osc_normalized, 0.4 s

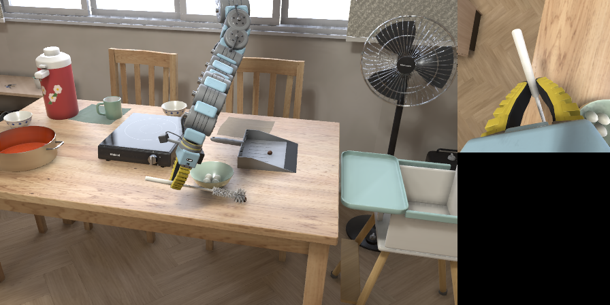R 746 -43 95, 17 -35 -92, -91 -42 0, 10. Base. Camera 1860 350 819, -87 -18 -46, -20 98 0

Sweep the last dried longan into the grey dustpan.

[-0.156, 0.330, -0.005, 0.000, 0.000, 0.000, 0.92, 0.000, 0.000, 0.000]
